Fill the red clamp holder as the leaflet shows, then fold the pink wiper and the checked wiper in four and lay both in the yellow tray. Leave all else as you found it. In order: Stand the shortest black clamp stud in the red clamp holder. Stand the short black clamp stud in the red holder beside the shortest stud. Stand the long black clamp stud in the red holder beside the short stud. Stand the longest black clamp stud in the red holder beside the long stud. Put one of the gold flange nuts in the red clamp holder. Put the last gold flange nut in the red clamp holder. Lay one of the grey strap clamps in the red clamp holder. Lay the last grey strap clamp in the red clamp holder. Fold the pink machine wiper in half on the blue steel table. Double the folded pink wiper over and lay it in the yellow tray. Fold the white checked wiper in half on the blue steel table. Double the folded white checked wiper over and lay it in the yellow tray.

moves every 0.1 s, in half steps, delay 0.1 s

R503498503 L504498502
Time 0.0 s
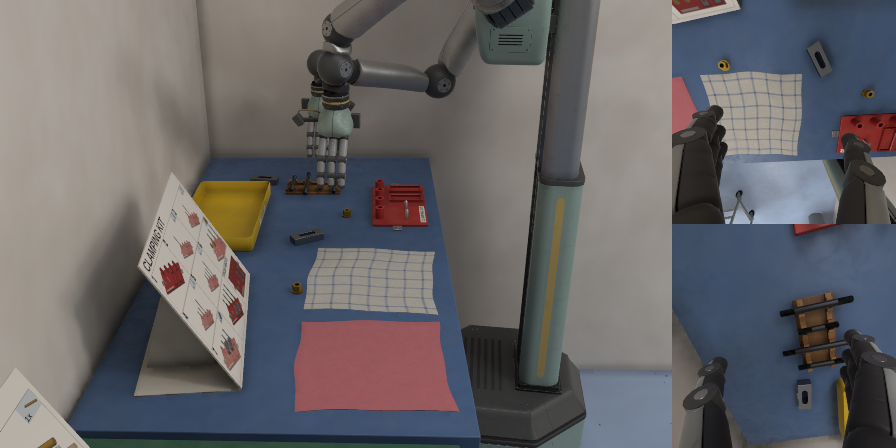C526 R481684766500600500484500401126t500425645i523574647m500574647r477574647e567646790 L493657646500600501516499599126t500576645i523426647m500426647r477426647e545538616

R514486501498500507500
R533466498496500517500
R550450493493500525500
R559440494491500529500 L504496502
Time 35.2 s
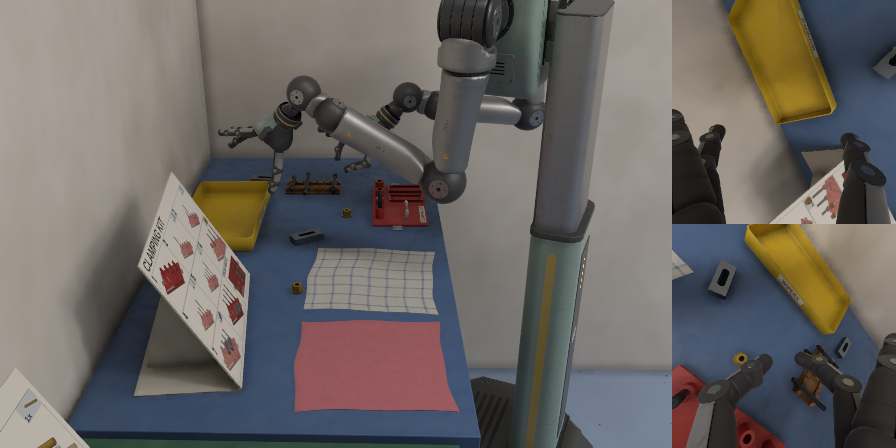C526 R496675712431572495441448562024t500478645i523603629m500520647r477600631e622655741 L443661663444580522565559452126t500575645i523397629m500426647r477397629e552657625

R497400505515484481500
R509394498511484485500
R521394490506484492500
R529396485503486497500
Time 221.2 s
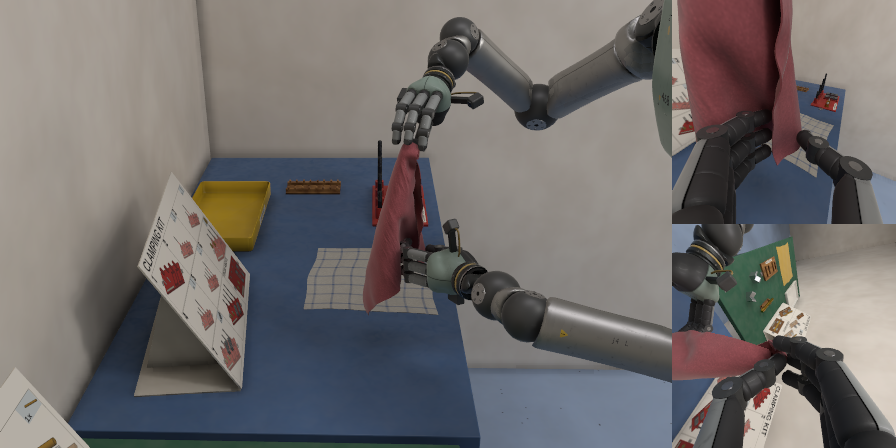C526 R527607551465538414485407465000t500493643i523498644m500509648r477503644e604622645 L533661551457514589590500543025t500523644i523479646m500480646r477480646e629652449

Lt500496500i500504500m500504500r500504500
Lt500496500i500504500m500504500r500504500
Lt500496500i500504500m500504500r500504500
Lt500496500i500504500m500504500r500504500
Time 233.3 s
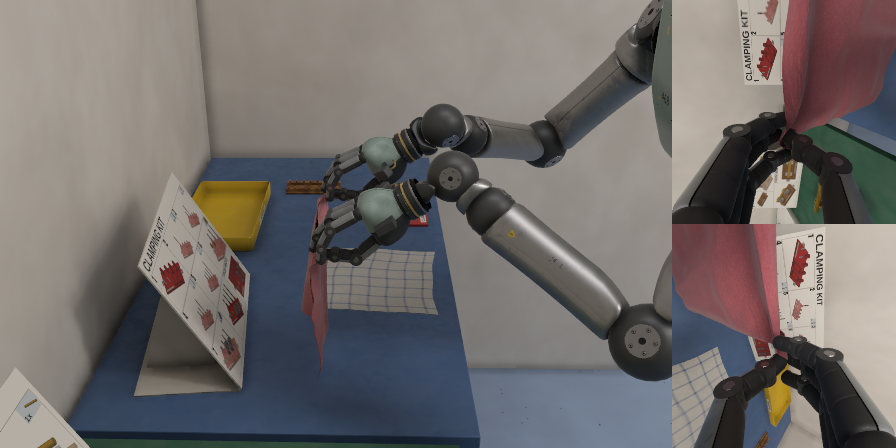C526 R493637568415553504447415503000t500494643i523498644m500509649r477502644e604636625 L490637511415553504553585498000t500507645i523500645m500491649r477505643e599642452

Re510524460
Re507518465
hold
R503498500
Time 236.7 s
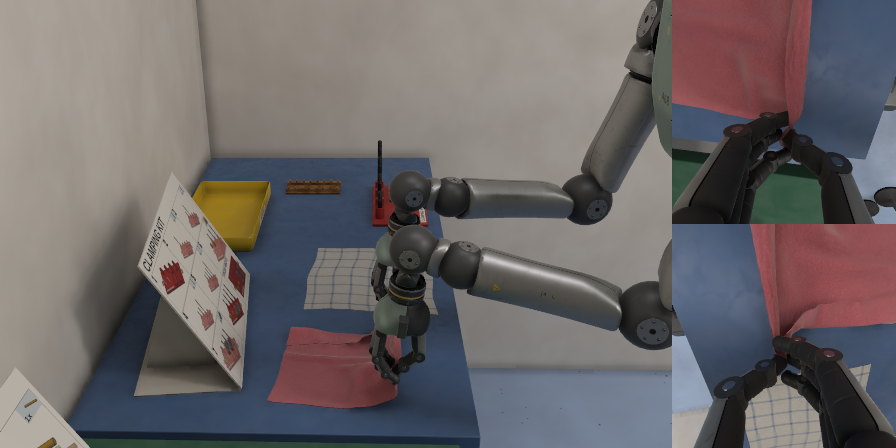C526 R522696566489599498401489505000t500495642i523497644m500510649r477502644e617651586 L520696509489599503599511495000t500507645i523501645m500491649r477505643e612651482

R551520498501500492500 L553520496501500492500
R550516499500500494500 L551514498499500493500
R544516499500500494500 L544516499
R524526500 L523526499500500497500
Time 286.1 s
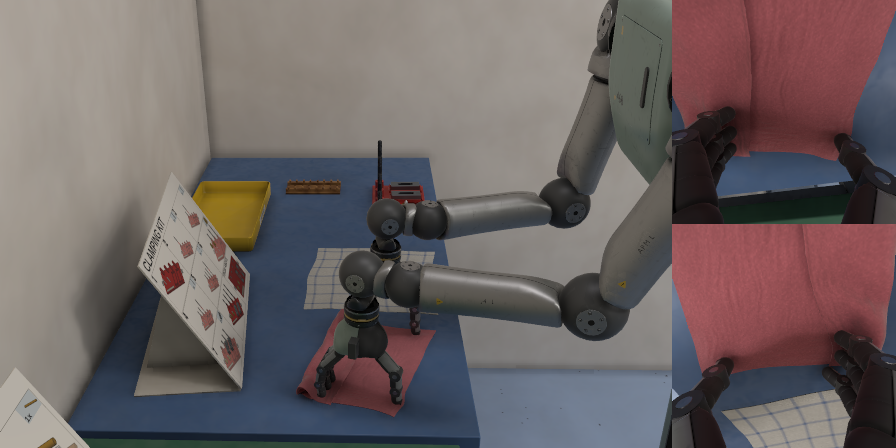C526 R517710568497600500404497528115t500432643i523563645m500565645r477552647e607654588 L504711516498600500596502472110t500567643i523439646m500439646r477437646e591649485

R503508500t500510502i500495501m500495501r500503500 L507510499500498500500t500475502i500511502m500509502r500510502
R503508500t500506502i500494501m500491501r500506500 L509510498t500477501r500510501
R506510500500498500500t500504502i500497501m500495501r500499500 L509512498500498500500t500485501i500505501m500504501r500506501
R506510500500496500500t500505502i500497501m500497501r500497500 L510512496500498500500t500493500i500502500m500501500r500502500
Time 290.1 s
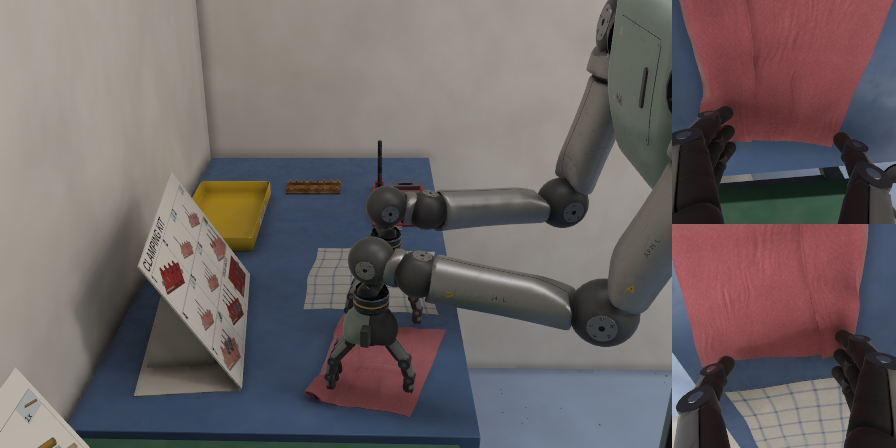C526 R516703568498600501402498520110t500435645i523562647m500563647r477562647e606653588 L509704514499600500598501479110t500565645i523438647m500438647r477437647e595651484

R490500501t500506500i500489500m500490500r500489500 L493500501t500494500i500511500m500510500r500511500
R489498499t500506500i500489500m500489500r500489500 L493500501t500494500i500511500m500510500r500511500
R489498499t500507500i500488500m500488500r500488500 L492498499t500493500i500511500m500510500r500511500
R490500501500498503500t500508500i500488500m500488500r500488500 L492498499t500492500i500511500m500510500r500511500
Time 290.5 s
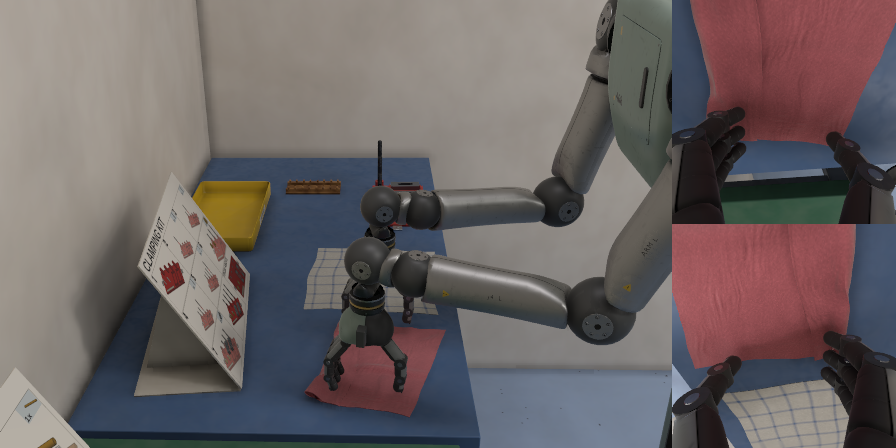C526 R513704568498600501402498520090t500442645i523550647m500550647r477549647e603653588 L506704515498600500598502480090t500557646i523451647m500449647r477450647e593650484

R490500501t500509500i500488500m500488500r500488500 L492500499t500491500i500512500m500511500r500511500
R491500502t500510500i500495500m500490500r500495500 L492500499t500491500i500510500m500511500r500511500
R490500501t500510500i500495500m500495500r500495500 L493500501t500490499i500505499m500505499r500505499
R492502499t500510500i500496500m500496500r500497500 L494502500t500490499i500503499m500505499r500504499
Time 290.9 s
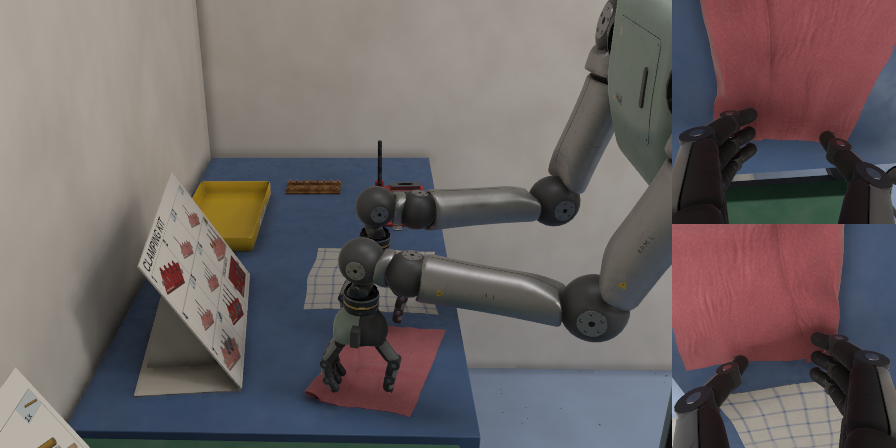C526 R511704568497600500402497519068t500451645i523537647m500537647r477536647e602652587 L504704514498600500598502480069t500549646i523464647m500462647r477463647e591649485

R493506501t500510500m500498500 L494506500t500491500i500502500r500502500
R496510501t500500499i500499500m500499500r500499500 L497508500t500499500i500500501m500501500r500500501
R500510500t500503500i500497500m500497500r500497500 L501510502t500497500i500503500m500503500r500503500
R502510499i500499500m500499500r500499500 L503510500t500499500i500501500m500501500r500501500
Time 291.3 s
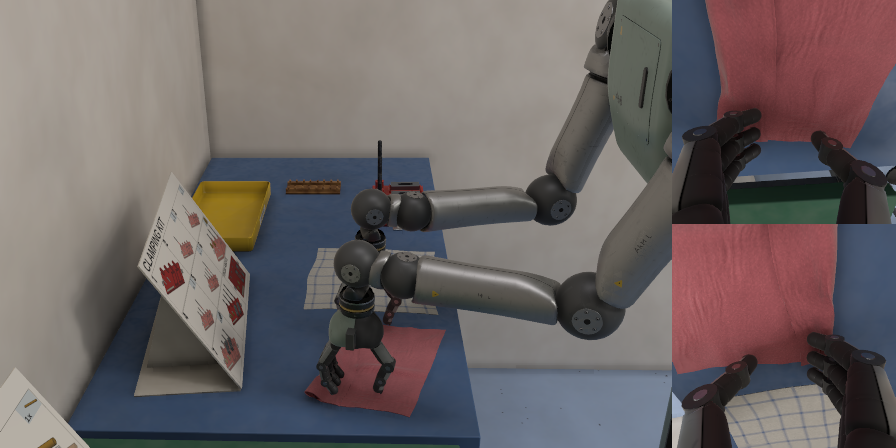C526 R509705569497600500402497519055t500460645i523534647m500534647r477534647e600651587 L502705515498600500598502480056t500540645i523466647m500466646r477466647e590649485

R503510500t500505500 L503510500t500495500
R503506500t500501500 Lt500499500
Rt500505499i500497499m500498499r500498499 Lt500494499i500502500m500503500r500503500
Rt500502500i500501500m500501500r500501500 Lt500499500i500499500m500500501r500499500
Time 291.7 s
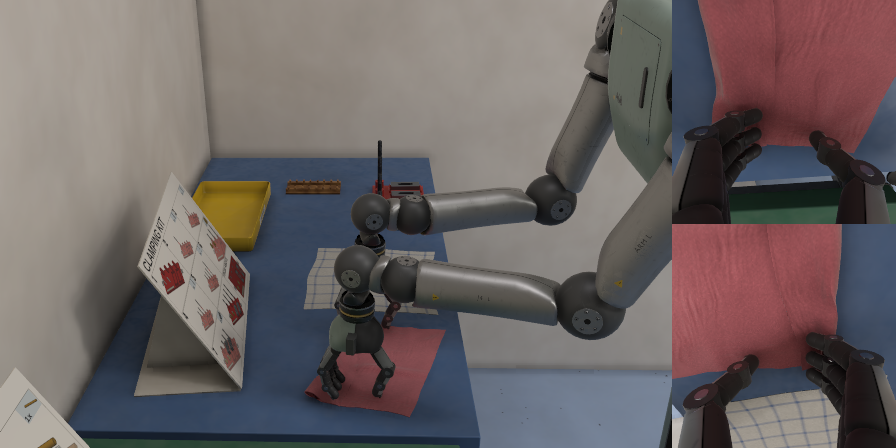C526 R509708569497600500402497519052t500462645i523533647m500532647r477533647e600651587 L503708515498600500598502480053t500538645i523468647m500467646r477467647e590649485

Ri500499500m500500499r500499500 Lt500498500i500500499m500501500r500501500
Rt500501500i500501500m500501500r500501500 L502500499t500499500i500499500m500499500r500499500
R503502500i500501500m500501500r500501500 L502504499
R503506500 L503508500
R500508500 L503508500
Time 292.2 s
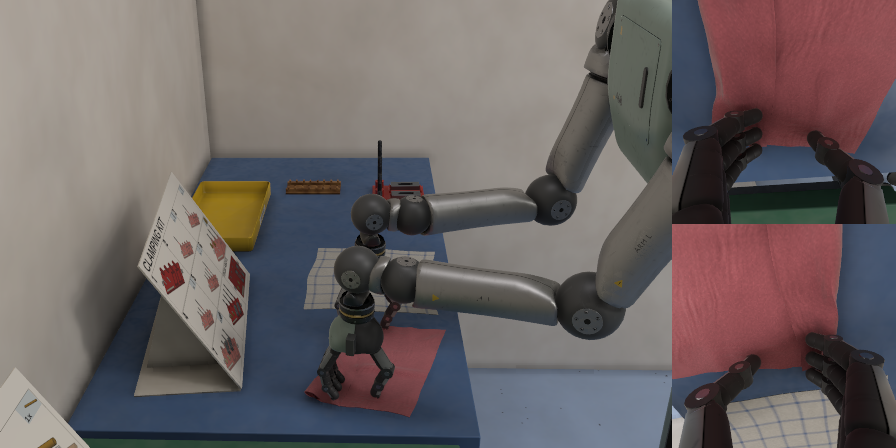C526 R509708569497600500402497519050t500464645i523532646m500532646r477532646e600651587 L502708515498600500598502480050t500536645i523467646m500468647r477468647e590649485

R500510500 L503508500
R502510499 L502508499
R503510500 L500508500
L502512499r500499500
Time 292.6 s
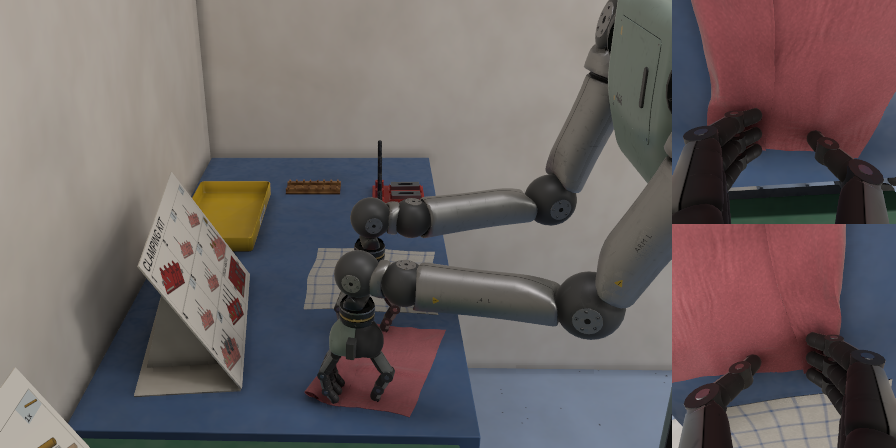C526 R509710568497600500402497519050t500465645i523533646m500533646r477533646e600651587 L503710515497600500598503480050t500535645i523467646m500467646r477468647e590649485

Lt500499500
L502510499
Rt500501501 Li500499500
Rm500500501
Rt500499501i500502501m500502501r500502501 L502508499t500501501i500497501m500497501r500496501
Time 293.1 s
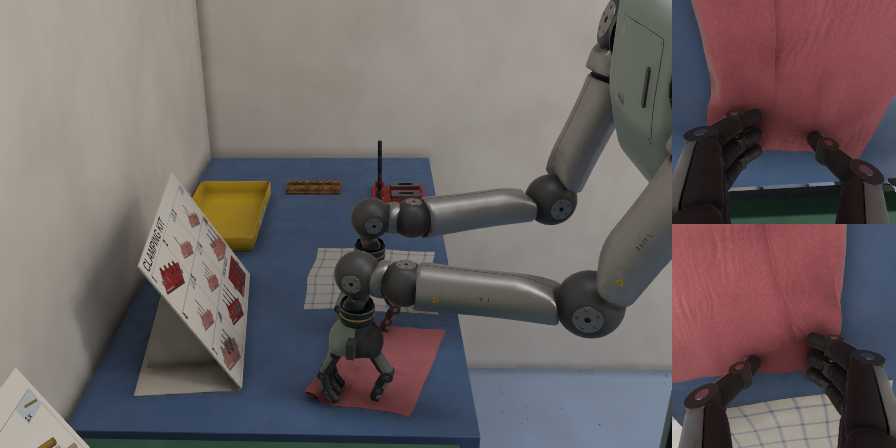C526 R509710569497600500402497519050t500465645i523533646m500533646r477533646e599651586 L502710515497600500598503480050t500535645i523467646m500468646r477468646e589648486

R500510500 Lt500502501i500496501m500496501r500495501
Rt500498500m500503500r500503500 Lm500496501
R500508500t500497500i500503500m500504500r500504500 Lt500505500i500493500m500493500r500493500
R498508501t500498500r500503500 Lt500503500i500496500m500496500r500496500
Rt500495500i500506500m500506500r500505500 L504510499t500507500i500493500m500493500r500492500
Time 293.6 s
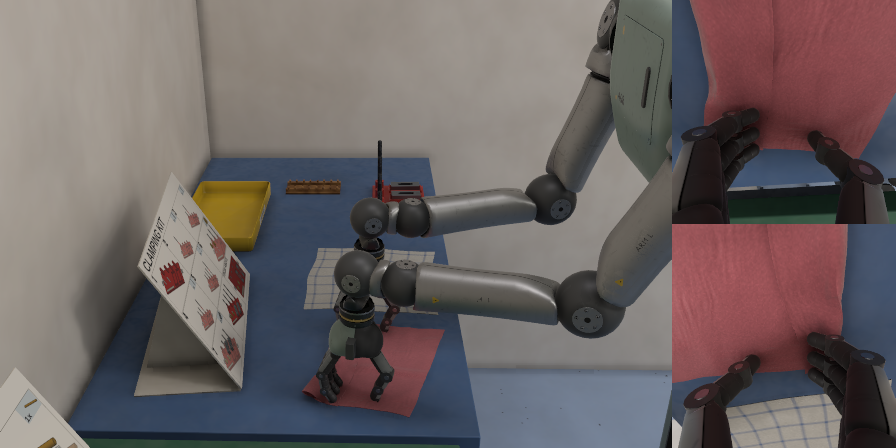C526 R508710569497600500402497519053t500463645i523535647m500535646r477535647e599651586 L502710515497600500598503480055t500536645i523463647m500464647r477464647e589648486

R498508501t500497500i500504500 L504508499t500505500i500496500m500495500r500495500
Rt500494500i500507500m500508500r500507500 Lt500510501i500493500m500492500r500492500
R500506500t500496500i500505500m500506500r500505500 L504508499t500508501i500496500m500495500r500495500
R500508500t500493501i500508500m500508501r500507500 L504510499t500512501i500493500m500492500r500493500
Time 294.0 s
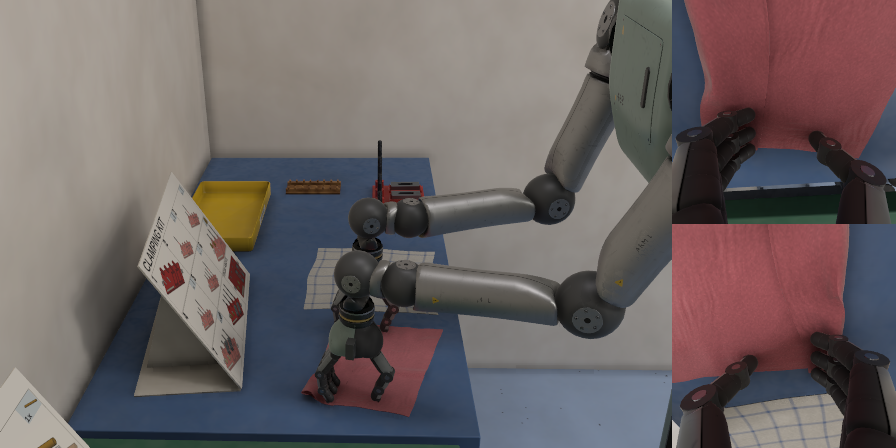C526 R507710569497600500402497519060t500461645i523539647m500539646r477539646e598651586 L502710515497600500598503480062t500538645i523459647m500459647r477458646e589649486

R500508500i500505500r500504500 Li500496500m500496500r500496500
R500508500t500492501i500507500m500507501r500506500 L506510498t500514500i500493500m500493500r500493500
R500508500t500492500i500503500m500506500r500501500 L506508498i500495500m500496500r500496500
Rt500490500i500501500m500507500 Lt500515499i500492500m500493500r500493500
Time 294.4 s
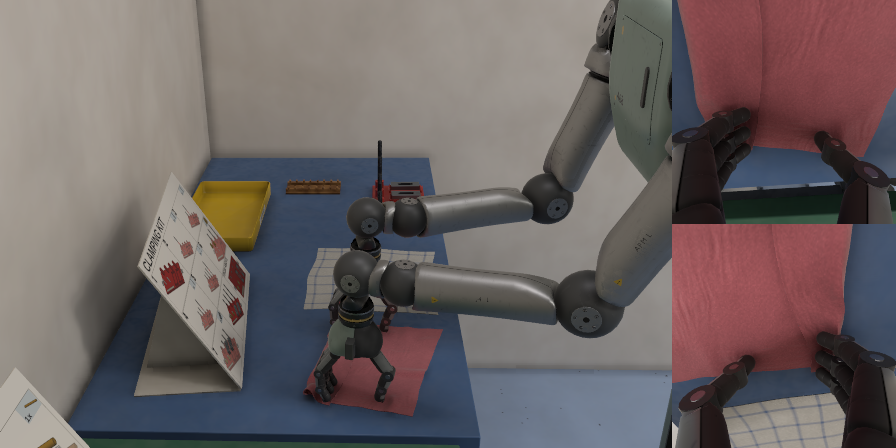C526 R507710569497600500402497519068t500457645i523545647m500544647r477545646e598650586 L502710515498600500598502480074t500545645i523454647m500453647r477453646e589648486

R503508500t500490500m500507500r500500501 L506510498t500513498i500494499m500494499
R503508500t500489500i500501500m500507500r500501500 Lt500515498i500491499m500491499r500491499
R503510500t500489500 Lr500494499
R503510500t500488499i500502500m500506499r500502499 Lt500513498i500491499m500491499r500491499
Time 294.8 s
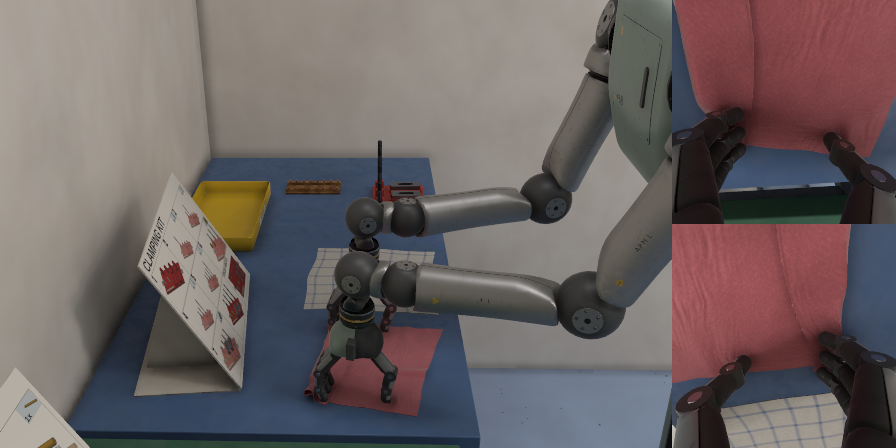C526 R506710569497600500402497519077t500453645i523546647m500548647r477545647e597650586 L503710515497600500598503480091t500556644i523447646m500447646r477447646e590649486

R503510500t500488499i500502500m500506499r500503500 L504508499500498497500t500507499i500495500m500495500r500495500
R501508502502500499500t500489499i500503500m500506499r500503500 L504508499t500509499i500494500m500493500r500493500
R501508502i500503500r500503500 Lt500505500i500497500m500496500r500496500
R501510502500500500500t500490500i500505500m500506500r500503500 L503510497t500506500i500495500m500494500r500494500
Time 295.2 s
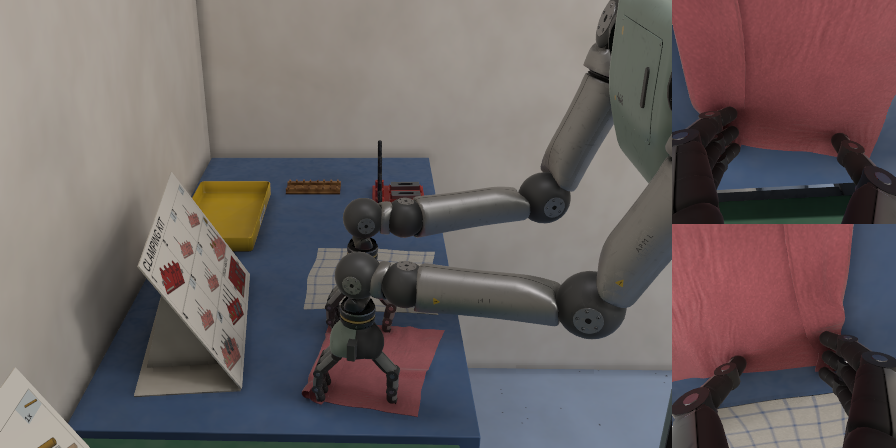C526 R505710569497600501402497519087t500447644i523548646m500551646r477548647e596650586 L503711515497600501598503480106t500564643i523440646m500440646r477441646e590649486

R501510502t500492500m500505500r500503500 Lt500504500
Rt500491499i500506500m500505500r500504500 Lt500507500i500493500m500493500r500493500
R503510500t500493499i500506500 Lt500505500i500495500m500495500r500495500
R503508500t500492499i500508500m500505500r500504500 Lt500508500i500493500m500493500r500493500
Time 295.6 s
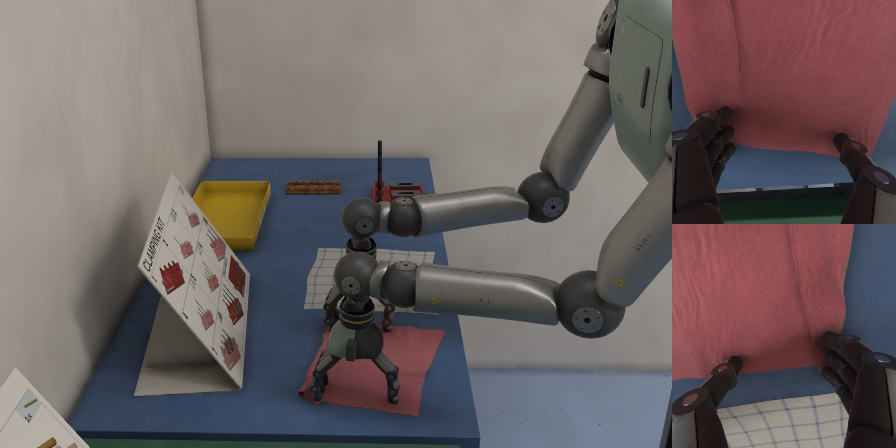C526 R505710569497600500402497519092t500444645i523550646m500554646r477552646e596649586 L503711515498600500598502480114t500567644i523435646m500435646r477435646e590648486

R501510502 L506510498t500506500i500496500m500496500r500496500
R501510502t500491499i500509500m500506500r500505500 Lt500509499i500494500m500494500r500495500
R501508502 Lt500506499i500495500r500496500
Rt500493500 L506508498t500504499r500498500
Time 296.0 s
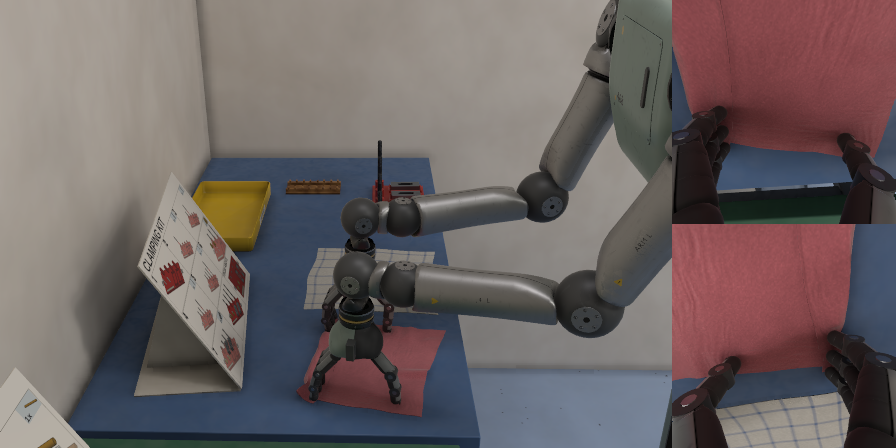C526 R504710569497600500402497519097t500441644i523557647m500556647r477556647e595649586 L503711515499600500598501480125t500571644i523429646m500429646r477428646e589648486

Rt500495500r500500501 Lt500502500i500499501m500500501r500500501
Rt500500501 Lt500496501i500502501m500503501r500503501
Rt500508501i500499500m500497500r500497500 Lt500491503i500506502m500506502r500506502
Rt500513501i500495501m500494501r500494500 Lt500486503i500508502m500508502r500508502
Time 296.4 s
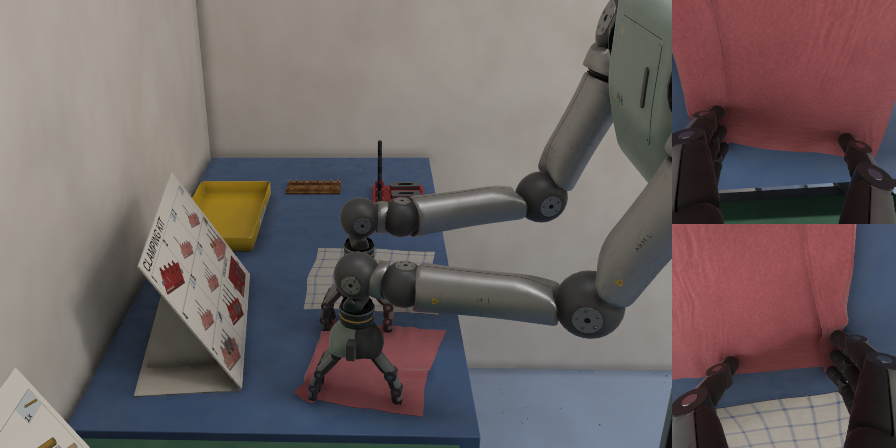C526 R504710569497600500402497519102t500439645i523559647m500559647r477557647e595649586 L503710515498600501598502480125t500571644i523428647m500428646r477428646e590649486

Rt500518501i500492501m500491501r500492500 Lt500483504i500509502m500509502r500509502
Ri500493501 Lt500485503m500507502r500506502
R500504500t500509500i500497500m500497500r500498500 L502506499t500492502i500503501m500503501r500502501
R500496500t500498500i500502500m500503500r500505500 L502498499t500503501i500497500m500497500r500496500
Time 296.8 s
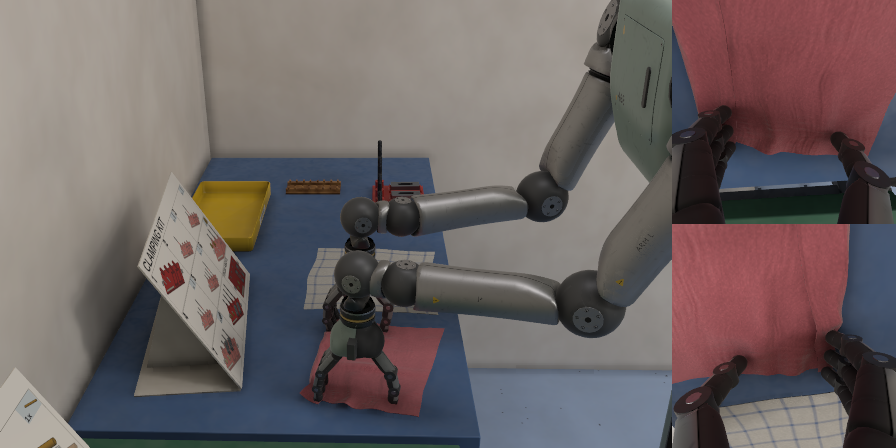C526 R504710569498600500402498519085t500450645i523554647m500553647r477550647e595649586 L503710515499600500598501480110t500563646i523435648m500435648r477435648e589648486

R503484500t500489500i500506500m500507500r500509500 L503486500t500511499i500494499m500494499r500493499
R504472499t500488499i500506499m500507499 L504474499t500513497i500494498m500493498r500493498
R504468499t500491499 L504468499t500508498m500496499
R506472500 L506474498i500498499
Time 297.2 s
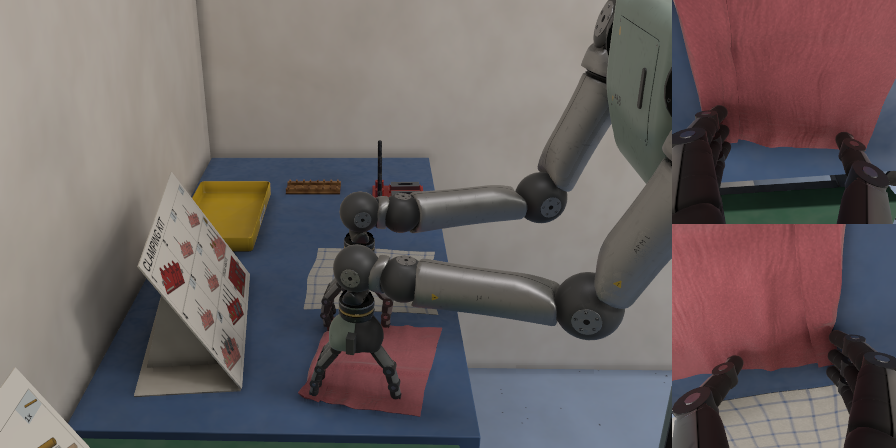C526 R504706569497600501402497519098t500442645i523558647m500559647r477558647e595650586 L503706515499600500598501480124t500571646i523429647m500429647r477429647e590649486

R503484500 L503484500
hold
hold
hold
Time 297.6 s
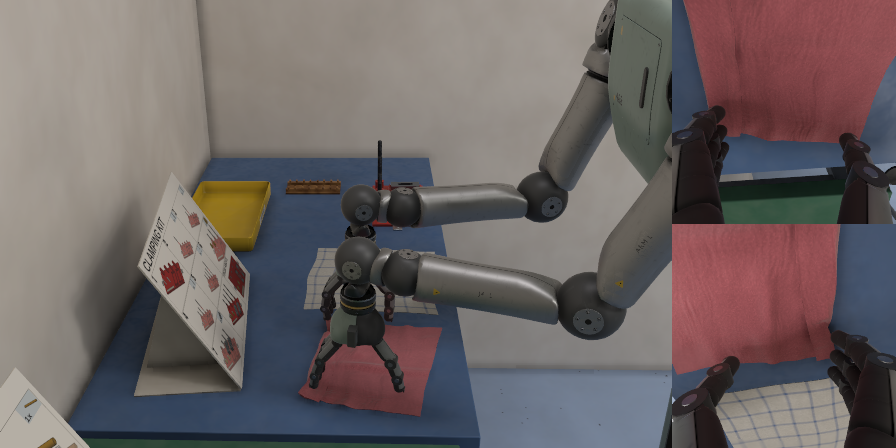C526 R504703569497600501402497519102t500439645i523559646m500560646r477559647e595649586 L503704515498600500598502480126t500574645i523428646m500428647r477428646e590649485

R507498499t500503500i500498500m500498500 L500498500500502500500t500498500i500502500m500501500r500502500
R509498498t500507500i500495500m500494500r500497499 L498498501t500495500i500505500m500505500r500505500
R507500499500502500500t500510500i500492500m500491500r500493499 L497498500t500492500i500509500m500508500r500508500
R507500499t500511500i500489500m500489500r500490499 L496500501t500490500i500510500m500510500r500510500
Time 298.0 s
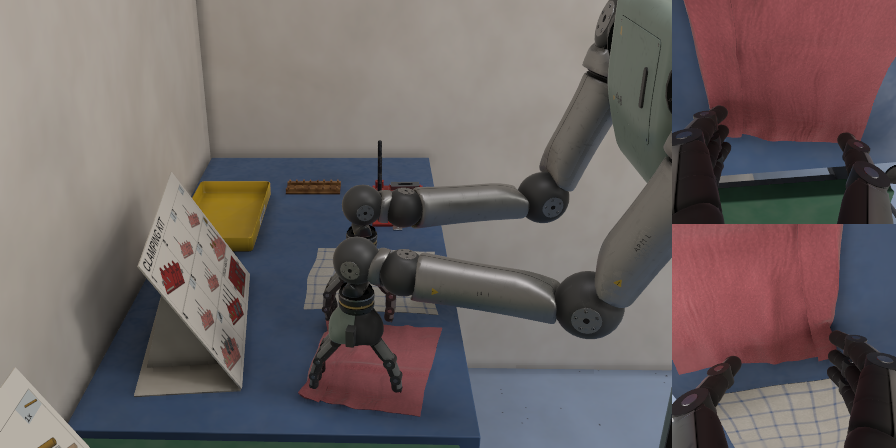C526 R505703569497600501402497519096t500443645i523556646m500556646r477557647e596650586 L503704515499600500598501480121t500570645i523432647m500431647r477431647e590649486

R509500498i500488500m500489500r500489500 L496500501500502500500t500490500i500511500m500510500r500511500
R509498498i500488500m500488500r500489500 L497498500t500492500i500511500m500511500r500511500
R508498501500502500500t500504500i500488500m500488500r500488500 L497498500t500494500i500511500m500511500r500511500
R508498501t500505500i500488500m500488500r500488500 L496498501t500494500i500511500m500511500r500511500
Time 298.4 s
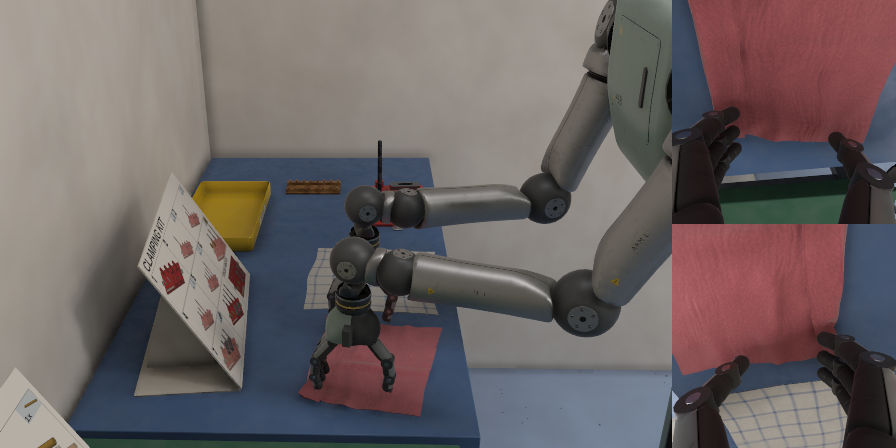C526 R506703569497600501402497520074t500451645i523543646m500543646r477545646e597650587 L501704515499600500598501479098t500560646i523445647m500444647r477444647e588648486

R509500498t500507500i500488500m500488500r500488500 L496498501t500494500i500511500m500511500r500511500
R509500498t500509500i500494500m500490500r500489500 L497498500501502502500t500493499i500512500m500511500r500512500
R507500499500502500500t500509500i500495500m500495500r500495500 L497500500t500492499i500512500m500511500r500512500
R507498499t500511500i500496500m500497500r500495500 L497500500t500490500i500512500m500511500r500512500
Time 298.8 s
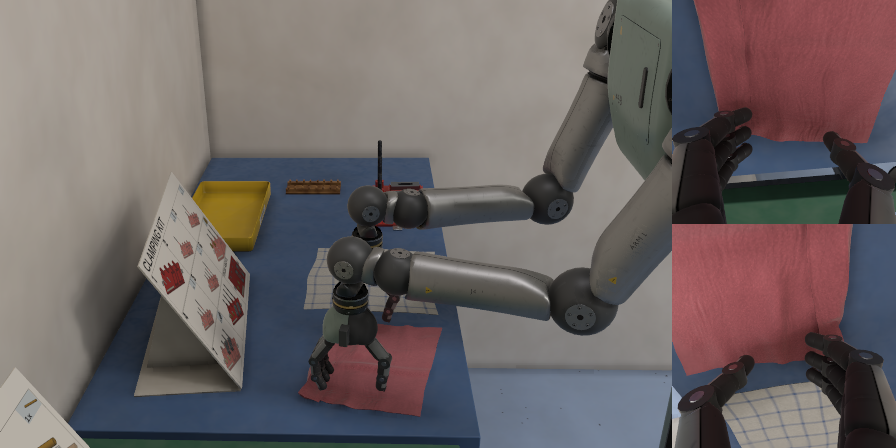C526 R508704569497600501402497521054t500458645i523532647m500530646r477531646e598651587 L500704515498600501598502478079t500553645i523458647m500457647r477458647e587647486

R509498498t500507500i500499500m500500501r500501500 L496498501498502501500t500490500i500512500m500512500r500512500
R507500499t500503500i500498500m500497500r500497500 L496498501t500490500i500505500m500511500r500505500
R507500499500502500500m500499500r500499500 L496498501t500490500i500505500m500505500r500505500
R507500499t500504500 L497500500t500490500m500504500r500503500
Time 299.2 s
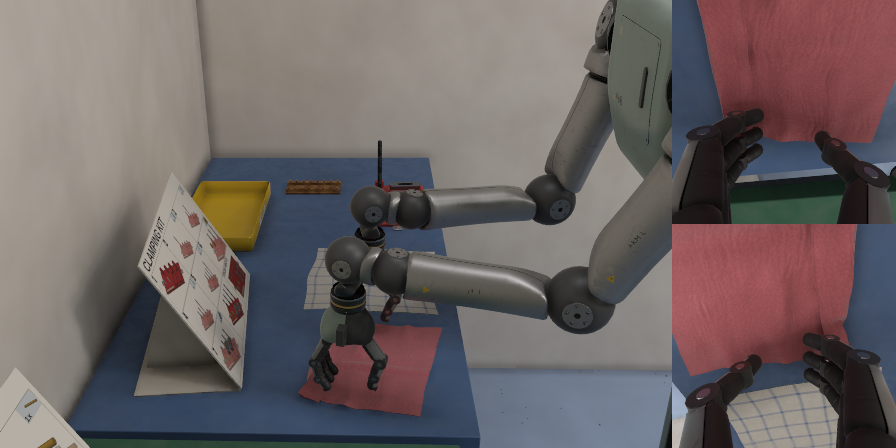C526 R509704568497600501402497522045t500465645i523529647m500528647r477529646e599651587 L499704515498600500597502477055t500543645i523469647m500470647r477469647e586647486

R507500499t500503500m500499500 L498500501t500489500r500503500
R507502499t500508498i500497499m500496499r500497499 L498502501500502500500t500498500m500503500
R507504499500502497500t500502500i500499500m500501500r500499500 L500502500t500495499i500504499m500504499r500504499
R506504500t500502500i500499500m500499500 L500504500t500498500i500501500m500500499r500501500
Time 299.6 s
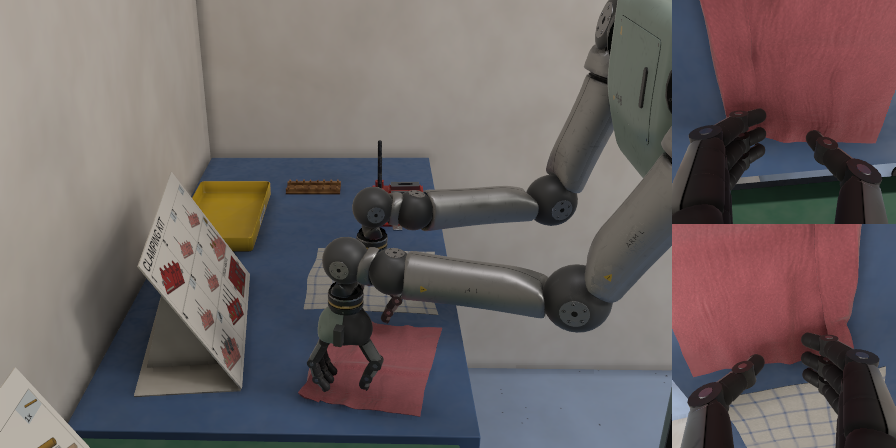C526 R510704568498600501403498523039t500470644i523527646m500526646r477527646e600652587 L498704516498600500597502476044t500535645i523472647m500472647r477471647e585646487

R503504500500500500500i500501501m500502501r500501501 L500504500t500499500
R503506500m500501500 L502504499t500494499i500501500m500501500r500502500
R503504500m500501500 L502504499t500498500i500499500m500499500r500499500
R502504499 L502506499i500499500m500500501r500500499
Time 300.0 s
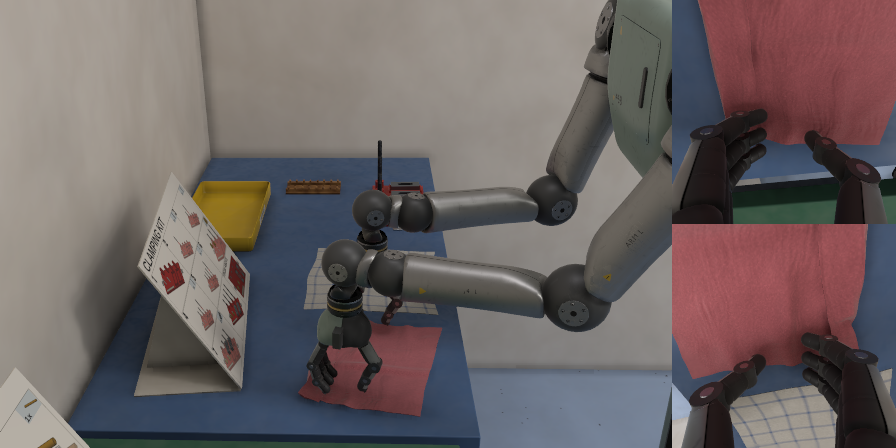C526 R511706568499600501403498523039t500470645i523528647m500528647r477528647e600652587 L498706516498600500597502476040t500531645i523473646m500473646r477473647e585646487

R502504499 L503504500t500499500m500499500r500499500
R502504499 L503504500
R503502500
hold
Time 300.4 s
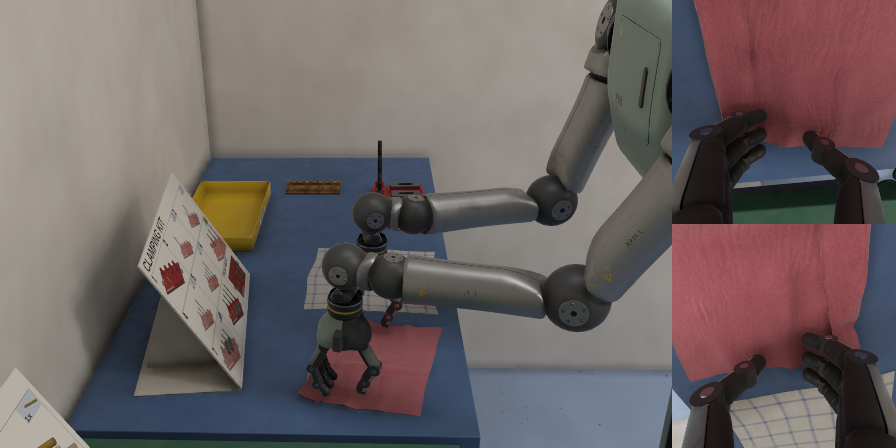C526 R510707568499600501403498523040t500470645i523528647m500528647r477528647e600652587 L498707516498600500597502476040t500530645i523472646m500473646r477472646e585646487

hold
R503500500
R503504500500500503500 L502504499
R502508499 L502508499501500502500
R502508499 L503510500
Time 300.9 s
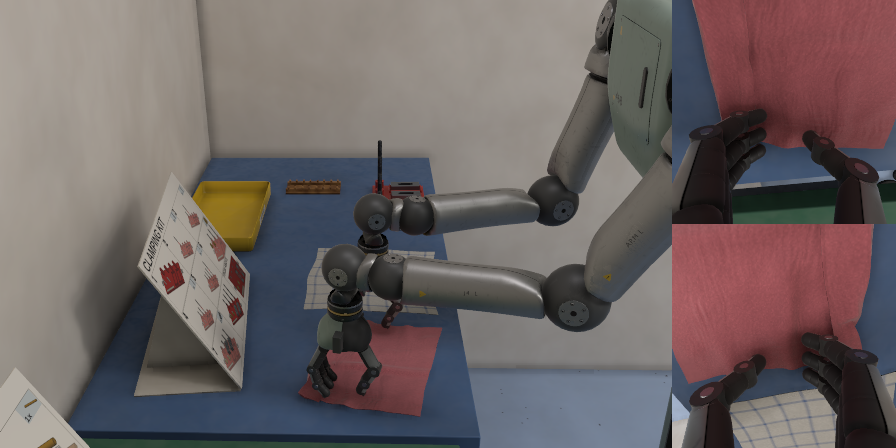C526 R511708568498600500403498523040t500470645i523528647m500528647r477528647e601652587 L498708516498600500597502476040t500530645i523472646m500472646r477472646e585646487

R500508500 L503510500
R501510502 L503510500
R500510500 L502510499
R503510500 L500510500
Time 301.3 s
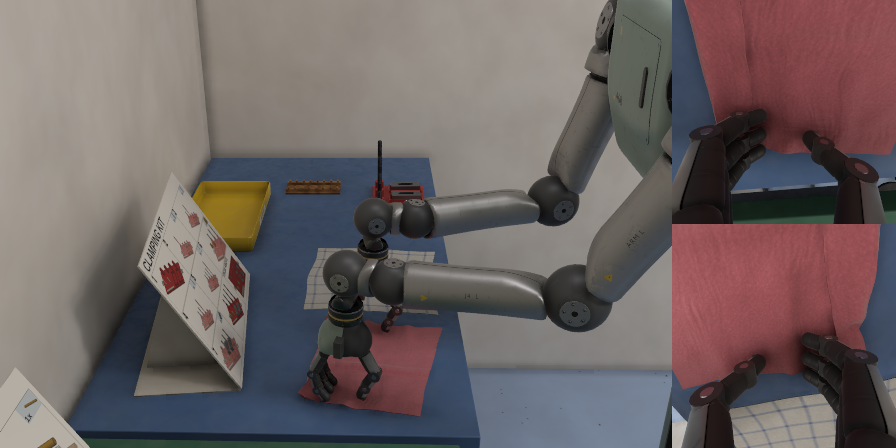C526 R511710568497600500403497523040t500470645i523528647m500528647r477528647e601652587 L498710516497600501597503476040t500530645i523472646m500472646r477472646e585646487

R503510500 L500512500
hold
Rt500499501
R500512500i500500499 L502510499t500499501
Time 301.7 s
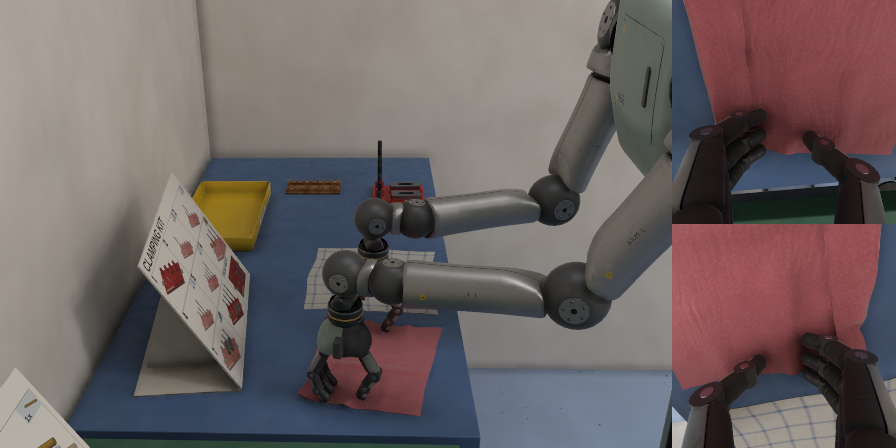C526 R511710568497600500403497523039t500471644i523528647m500528647r477528647e601651586 L498710516498600501597502476040t500530644i523472646m500472646r477472646e584646487

Lr500499500
R503510500501500502500 Li500501500m500501500r500501500
Rt500500501i500499500m500499500r500498500 Lt500495500i500503500m500503500r500503500
Rt500504501i500495501m500495500r500495500 L502508499t500491498i500505499m500505499r500506499
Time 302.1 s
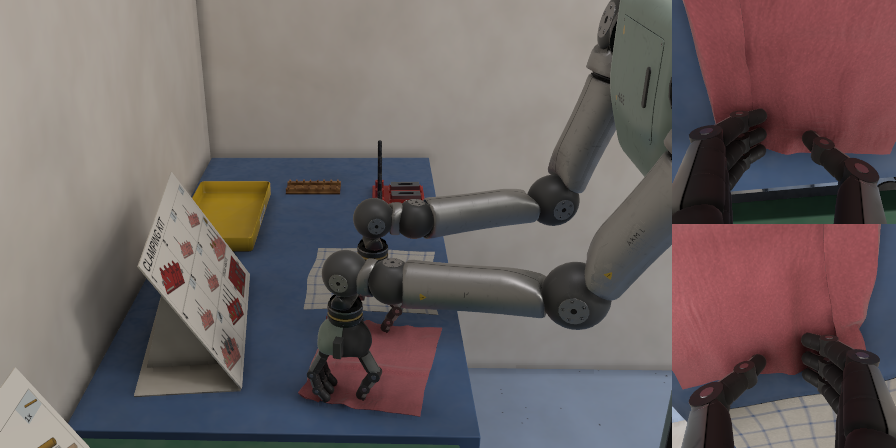C526 R510710568498600500403497523039t500471644i523528646m500528646r477528647e600651586 L498710516498600501597502476039t500530644i523473646m500473646r477473646e584646487

Rt500508501i500492501 Lt500487497i500507499m500506499r500507499
Rt500509500i500496500m500495500r500495500 L502508499t500489497i500507499m500506499r500507499
R503510500t500504500i500495500m500495500r500495500 L502508499t500491498i500506499m500506499r500506499
Rt500504500i500496500m500495500r500495500 L503508500t500494499i500505500m500506500r500505500
